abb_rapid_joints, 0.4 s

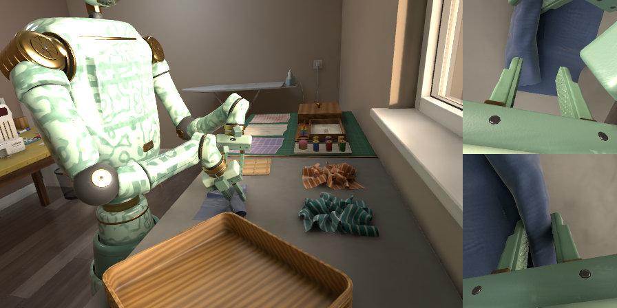R joints 34 18 -63 98 49 -84 -12, 429 -1 23, 32 30 -90, 92 11 37, 26. L joints 22 6 -26 104 86 -143 10, 397 75 80, -6 -26 -96, -99 -12 9, 40. Torso joints 369. Base. Camera 670 -791 454, -28 90 -33, 96 27 -8
T_ROB_R: MoveAbsJ [34.3,17.7,-63.1,97.6,48.7,-83.8,-11.9], vmax, fine, tool0;
T_ROB_R: g_MoveTo 26.1;
T_ROB_L: MoveAbsJ [22.4,5.5,-25.9,103.9,86.0,-143.4,10.2], vmax, fine, tool0;
T_ROB_L: g_MoveTo 40.1;
Set_torso [369.3];
Set_base [0.0,0.0,0.0];

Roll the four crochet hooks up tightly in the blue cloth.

T_ROB_R: MoveAbsJ [29.7,20.4,-65.6,102.8,31.2,-75.8,-10.3], vmax, fine, tool0;
T_ROB_R: g_MoveTo 24.9;
T_ROB_L: MoveAbsJ [35.5,10.2,-32.8,87.0,104.9,-141.8,15.9], vmax, fine, tool0;
Set_base [0.1,-0.1,0.0];
